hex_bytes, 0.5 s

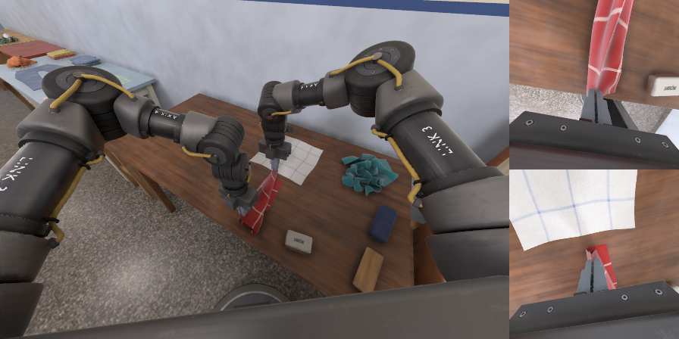R 82 509 462, 9 99 -6, 85 -10 -52, 2. L -39 509 264, 9 99 -6, 85 -10 -52, 2. Base. Head -6 49. Camera 714, 0 75 66, 100 0 0

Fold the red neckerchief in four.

80660599378B81580CFE080460D99E79E7EF801FE0800800800800800
